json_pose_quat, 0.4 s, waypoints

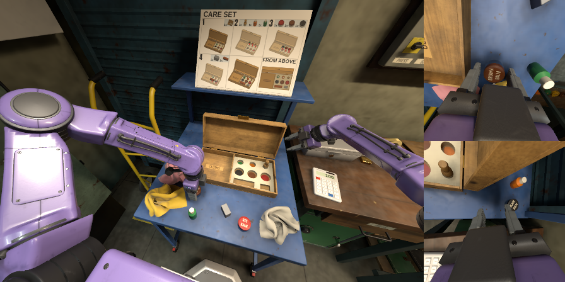R 705 -212 921, 27 51 -82, 87 25 44, 45. L 388 166 847, 0 0 -100, -100 -3 0, 60. Base. Camera 129 22 1411, 69 20 -69, 27 -96 0
{"right": {"position": [0.705, -0.212, 0.921], "rotation": [0.033, -0.537, -0.788, -0.299], "gripper": 0.045}, "left": {"position": [0.388, 0.166, 0.847], "rotation": [0.003, 0.718, -0.696, 0.000], "gripper": 0.060}, "base": [0.000, 0.000, 0.000]}

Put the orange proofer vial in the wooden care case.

{"left": {"position": [0.388, 0.166, 0.843], "rotation": [0.003, 0.718, -0.696, 0.001]}}
